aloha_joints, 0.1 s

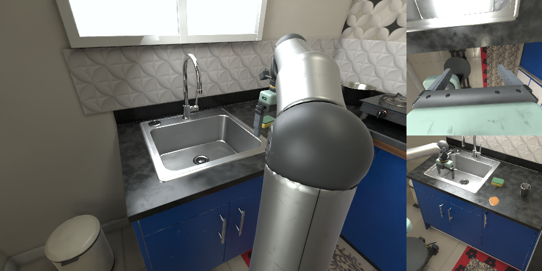R joints 40 10 0 76 0 93 -40, 392 -296 1035, 0 0 -100, 0 -100 0, 110. Torso joints 280. Base. Camera 15 114 1315, 78 -35 -51, -41 -91 0
[0.695, 0.175, -0.008, 1.334, 0.002, 1.632, -0.703, 1.00, 0.280, 0.000, 0.000, 0.000]

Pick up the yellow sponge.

[0.696, 0.175, -0.009, 1.335, 0.002, 1.632, -0.704, 1.00, 0.280, 0.054, 0.000, 0.002]
